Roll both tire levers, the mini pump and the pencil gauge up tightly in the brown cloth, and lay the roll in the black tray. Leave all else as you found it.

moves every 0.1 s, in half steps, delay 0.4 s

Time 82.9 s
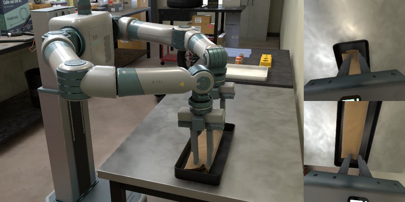C522 R537637456506600498594493465030e447567457 L559637514506600498594493466030e535567599

R496458504 L494458504
R490444503 L493444509
R480434498 L487434519
R463432491 L479432536
R440432481 L468432559
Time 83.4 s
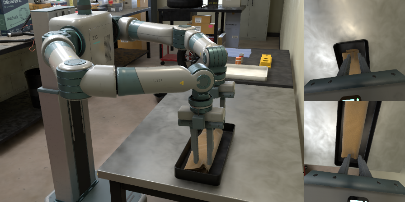C522 R537636456507600498594493465030e447566457 L559635514506600498594493466030e535566599

R422432474e430472479 L460434577
R411436469 L455436586
R413440471 L454442584
R430454475 L463454567
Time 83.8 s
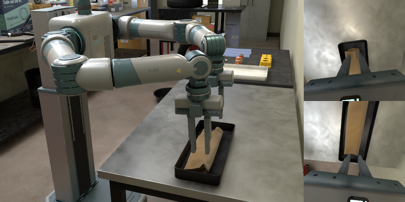C522 R534625455507600498594493465030e444562456 L557625516507600497594493466030e538560603

R453468484 L476470548
R475484492 L488484527
hold
hold
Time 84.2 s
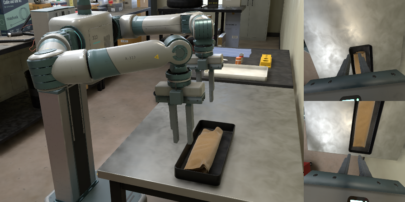C522 R519614449507600498593493465030e430558452 L549613530507600497594492466030e546553618

hold
hold
hold
hold
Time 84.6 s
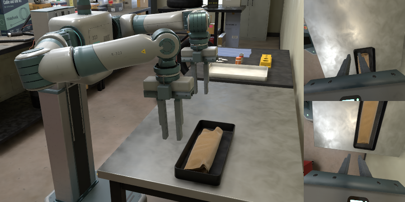C522 R513610447507600498594493465030e425557451 L547610536507600497594493466030e549551623

hold
hold
hold
hold
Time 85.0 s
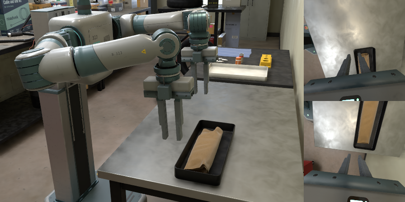C522 R513610447507600498594493465030e425557451 L546610536506600498594493466030e549551623

hold
hold
hold
hold
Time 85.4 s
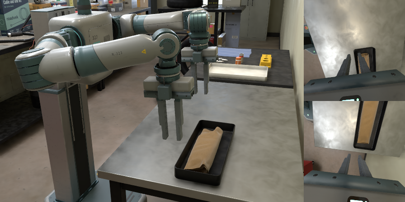C522 R513610447506600498594493465030e425557451 L546610536506600498594493466030e549551623

done
